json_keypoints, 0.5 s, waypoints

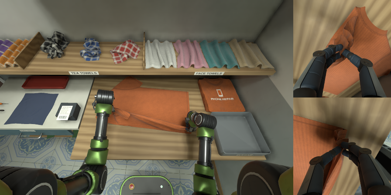R 450 -268 83, -2 0 -100, -98 -22 2, 0, tips 0 -11 145, 12 6 147, -12 5 146. L 546 228 150, 0 0 -100, 92 39 0, 0, tips 0 7 145, 12 -6 147, -12 -5 147. Base. Head 0 54. Camera 105 0 901, 58 0 -81, 0 -100 0
{"right": {"points": [452.3, -268.2, 202.9, 459.7, -265.8, 82.8, 440.2, -270.2, 83.1], "thumb": [0.0, -10.8, 145.3], "index": [11.5, 5.5, 146.5], "middle": [-11.5, 5.4, 146.5]}, "left": {"points": [546.2, 227.3, 270.1, 555.3, 231.7, 150.1, 536.9, 223.9, 150.0], "thumb": [0.0, 7.1, 145.3], "index": [11.5, -6.0, 147.0], "middle": [-11.5, -5.2, 146.7]}, "base": [0.0, 0.0, 0.000], "head": [-0.001, 0.951]}

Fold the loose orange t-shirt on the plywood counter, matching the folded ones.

{"right": {"points": [485.2, -272.2, 193.0, 476.3, -267.8, 73.0, 457.1, -272.2, 75.9], "thumb": [0.0, 22.7, 123.5], "index": [11.5, -21.5, 130.6], "middle": [-11.5, -20.9, 130.8]}, "left": {"points": [593.1, 221.7, 249.3, 602.6, 226.1, 129.4, 584.3, 218.1, 129.3], "thumb": [0.0, -26.9, 122.0], "index": [11.5, 21.9, 130.3], "middle": [-11.5, 21.8, 130.4]}, "base": [0.0, 0.1, 0.000], "head": [0.000, 0.951]}
